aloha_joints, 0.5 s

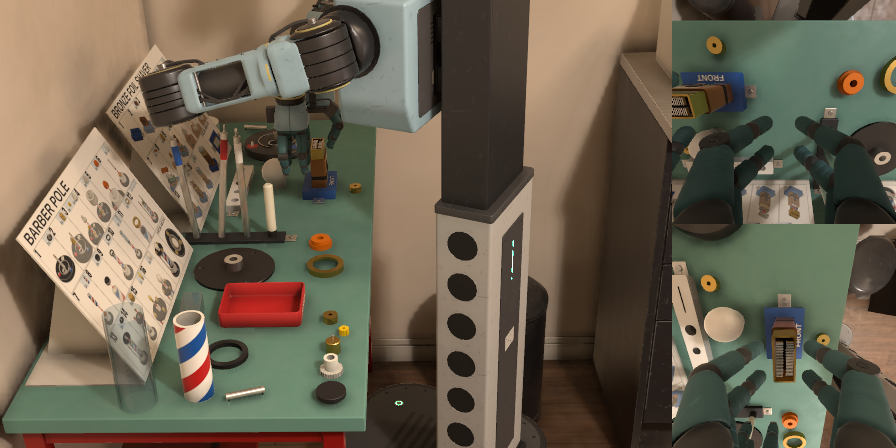R joints 95 45 -117 132 76 -71 -118, 319 -130 117, 0 0 -100, -89 -46 0, 40, tips 19 -28 130, 19 28 130, -19 28 130, -19 -28 131. L joints 74 20 -97 120 71 -87 37, 294 -2 119, -1 -1 -100, -44 90 0, 22, tips 19 19 131, 19 -20 131, -19 -19 131, -19 19 131. Torso joints 711. Base. Camera -671 1468 906, 45 -76 -47, -87 -49 -5
[1.294, 0.347, -1.686, 2.094, 1.244, -1.516, 0.653, 0.20, 0.019, 0.019, 0.131, 0.019, -0.020, 0.131, -0.019, -0.019, 0.131, -0.019, 0.019, 0.131, 1.659, 0.788, -2.039, 2.310, 1.329, -1.233, -2.066, 0.36, 0.019, -0.028, 0.130, 0.019, 0.028, 0.130, -0.019, 0.028, 0.130, -0.019, -0.028, 0.131, 0.711, 0.000, 0.000, 0.000]

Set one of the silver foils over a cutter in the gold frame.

[1.294, 0.347, -1.686, 2.094, 1.244, -1.516, 0.653, 0.20, 0.019, 0.020, 0.131, 0.019, -0.020, 0.131, -0.019, -0.019, 0.131, -0.019, 0.019, 0.131, 1.680, 0.796, -2.019, 2.324, 1.363, -1.253, -2.071, 0.41, 0.019, -0.031, 0.131, 0.019, 0.031, 0.131, -0.019, 0.031, 0.131, -0.019, -0.031, 0.132, 0.711, 0.000, 0.000, 0.000]
